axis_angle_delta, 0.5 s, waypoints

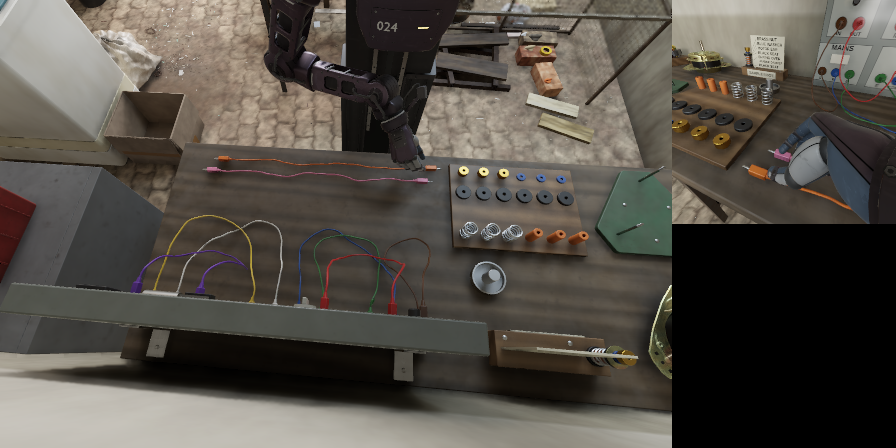R 200 98 46, -1 61 -79, 100 3 0, 11, tips 12 23 105, 12 56 105, 6 37 62, -8 34 55, -18 33 50. Base. Camera 651 -64 739, -36 -6 -93, -9 100 -3

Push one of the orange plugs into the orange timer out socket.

position: -1.0 -0.4 -0.8; rotation: 0.20 0.08 0.98 0.4; gripper: 1.1; thumb: 0.0 -0.1 0.0; index: 0.0 0.0 0.0; middle: 0.0 0.0 0.0; ring: 0.0 0.0 -0.1; little: 0.0 0.0 -0.1
base: 0.0 0.0 0.0
